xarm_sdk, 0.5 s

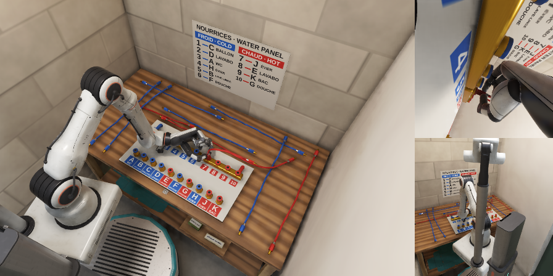R 453 -415 75, -42 -87 -24, 89 -46 9, 0, tips 23 51 155, 26 81 158, 9 64 89, -15 61 79, -31 59 72. Base. Camera -203 -568 1124, 58 14 -80, 24 -97 0
arm.set_servo_cartesian([453.1, -414.6, 75.5, 159.0, 74.8, 42.4])
arm.set_gripper_position(0)
arm.move_thumb(23.2, 51.1, 154.6)
arm.move_index(26.1, 80.7, 157.9)
arm.move_middle(9.1, 63.8, 89.0)
arm.move_ring(-14.6, 60.5, 79.4)
arm.move_little(-31.3, 59.3, 72.0)
base.move(0.0, 0.0, 0.0)

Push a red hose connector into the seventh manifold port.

arm.set_servo_cartesian([453.7, -414.9, 76.4, 157.9, 74.9, 41.4])
arm.set_gripper_position(62)
arm.move_thumb(23.1, 43.3, 154.6)
arm.move_index(24.8, 89.8, 156.9)
arm.move_middle(9.1, 61.8, 96.0)
arm.move_ring(-14.6, 60.5, 83.4)
arm.move_little(-30.3, 57.3, 77.0)
base.move(-0.1, 0.2, 0.0)
